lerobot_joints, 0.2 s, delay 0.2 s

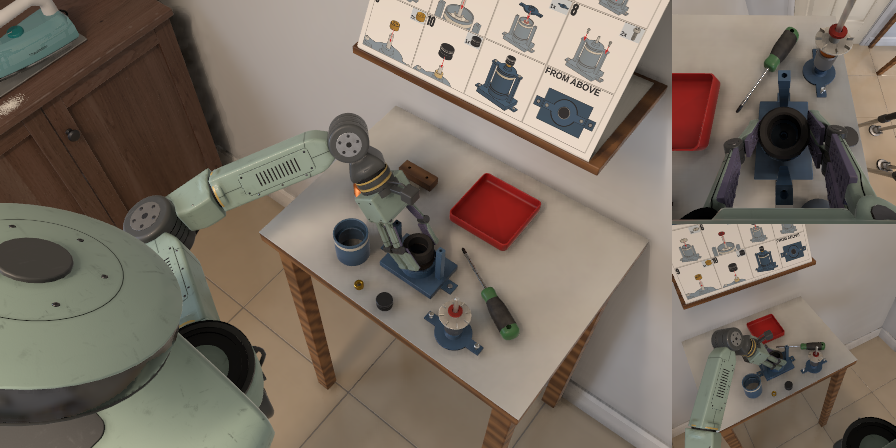R joints -73 81 77 111 65 82 51, 663 2 63, 0 -60 -80, -100 0 0, 57. Torso joints 597. Base. Camera 140 -396 1064, 38 45 -81, 66 -74 -10
{"j1.pos": -72.7, "j2.pos": 81.2, "j3.pos": 77.0, "j4.pos": 111.4, "j5.pos": 65.0, "j6.pos": 82.2, "j7.pos": 50.6, "grip.pos": 48, "t1.pos": 596.5, "forward.pos": 0.0, "left.pos": 0.0, "turn_left.pos": 0.0}

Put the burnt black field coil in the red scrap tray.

{"j1.pos": -72.4, "j2.pos": 82.1, "j3.pos": 75.7, "j4.pos": 111.3, "j5.pos": 64.0, "j6.pos": 82.7, "j7.pos": 50.2, "grip.pos": 40, "t1.pos": 596.6, "forward.pos": 0.1, "left.pos": 0.2, "turn_left.pos": 0.0}
